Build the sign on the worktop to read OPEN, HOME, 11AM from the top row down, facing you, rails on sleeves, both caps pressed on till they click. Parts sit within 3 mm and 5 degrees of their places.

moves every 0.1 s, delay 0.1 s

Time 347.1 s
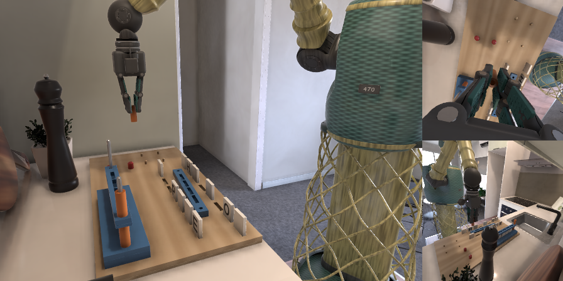C517 R446538449502600502592498539012e543411468

R492496446
R491500446
R492501449
R494503458
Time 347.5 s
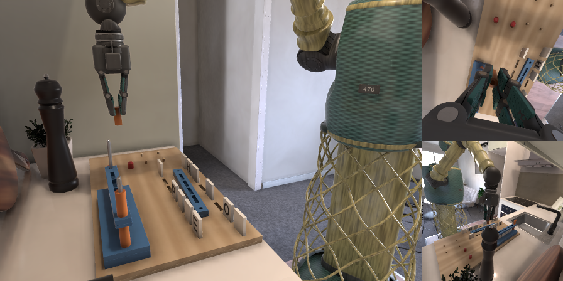C517 R442537426502600502592498539012e542421459

R496505469
R498507483
R499507493
R500504499
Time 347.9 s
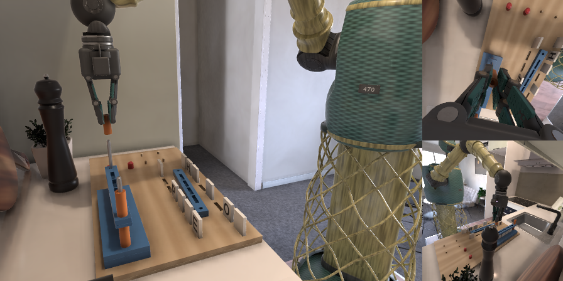C517 R440539417501600501592498539012e541426455

hold
hold
hold
R500502500
R500504499
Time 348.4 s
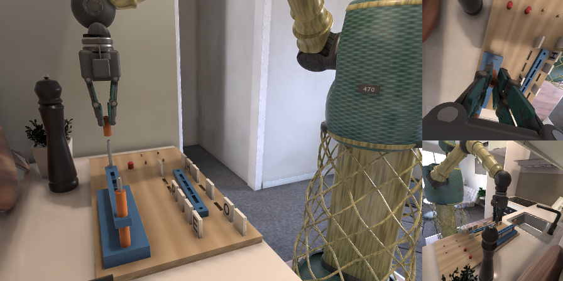C517 R440539417501600501592498539012e541426455

R501505499
R501505500
R501505500
R500505500
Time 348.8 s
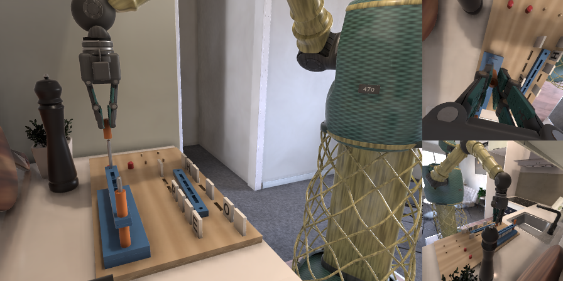C517 R440541417501600501592498539012e540427454

R500506500
R500506500
R501504500
hold
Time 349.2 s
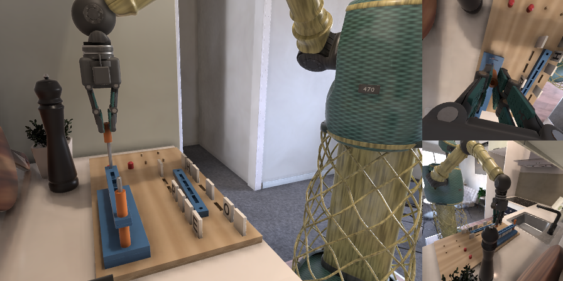C517 R440544417501600501592498539012e539428454

hold
hold
hold
R500502500
R500505500
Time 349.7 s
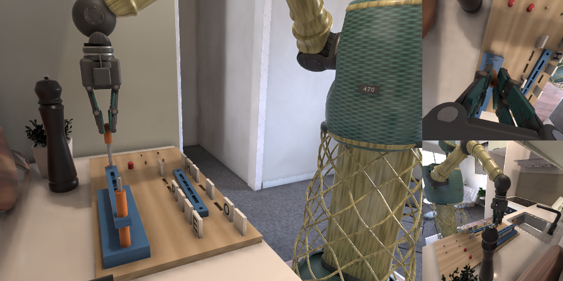C517 R440544417501600501592498539012e539428454

R500513500
R500520500
R500527500500500501500
R501528500
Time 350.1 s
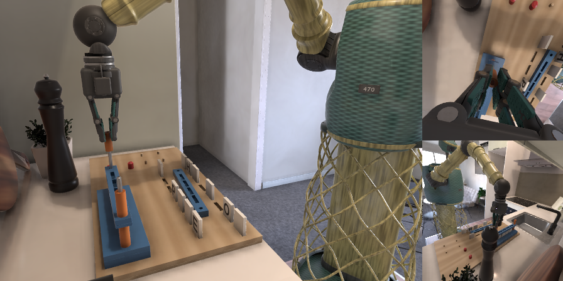C517 R440552417501600501592499539012e537431453

R501524500
R501517499
R501511500
R500506500500500500519
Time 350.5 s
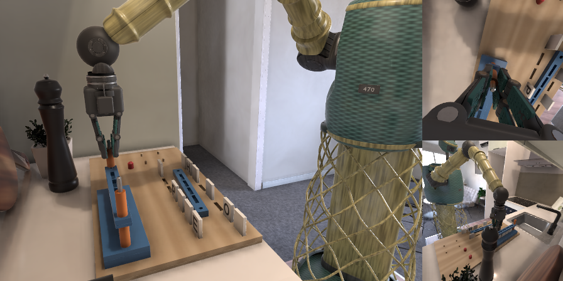C517 R441560417501600501592499539012e536435451

hold
hold
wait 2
R501500500
hold
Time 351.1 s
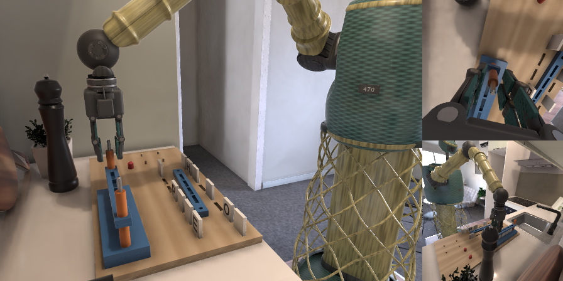C517 R440560417501600501592499539031e535435451

hold
R500496500
R500490500
R501480500
R503472502500500500492
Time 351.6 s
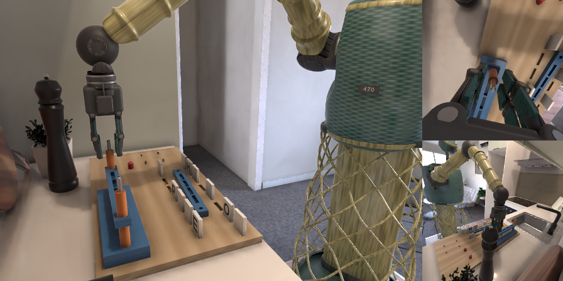C517 R440556417501600501592499539031e536433452

R510472507
R519478513
R529488521e524475506
R537498528e526474507
